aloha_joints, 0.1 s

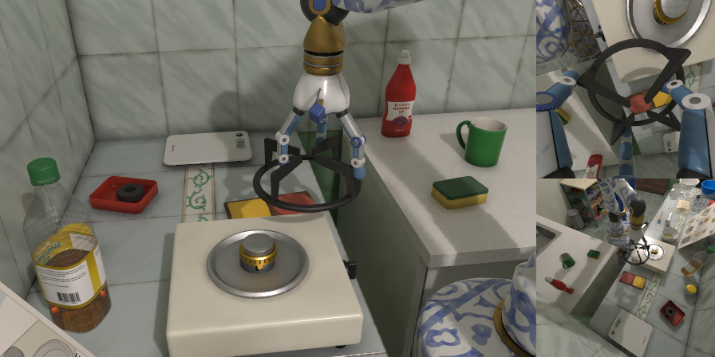R joints 33 12 66 101 -12 74 19, 417 162 177, 0 0 -100, 96 28 0, 111, tips 0 -77 145, 48 30 148, -48 30 148. Torso joints 504. Camera -135 630 552, 72 -48 -50, -56 -83 -1
[0.581, 0.217, 1.155, 1.755, -0.204, 1.299, 0.339, 0.78, 0.000, -0.077, 0.145, 0.048, 0.030, 0.148, -0.048, 0.030, 0.148, 0.504]

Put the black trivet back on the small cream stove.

[0.448, 0.223, 1.164, 1.725, -0.208, 1.315, 0.467, 0.67, 0.000, -0.049, 0.149, 0.047, 0.012, 0.147, -0.048, 0.012, 0.147, 0.504]
